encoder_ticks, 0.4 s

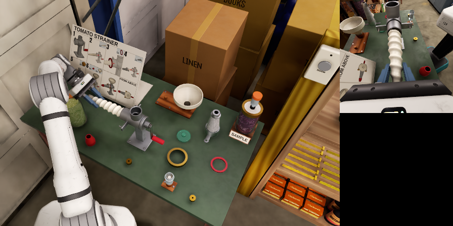R joints -23 50 76 -31 92 -34, 595 107 146, -29 -68 -67, -92 39 0, 34. Torso joints 489. Camera -137 -260 1111, 59 4 -81, 9 -100 2
1782,2622,2912,1698,3095,1665,34,489

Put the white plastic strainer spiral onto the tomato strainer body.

1807,2588,2985,1681,3057,1669,19,489
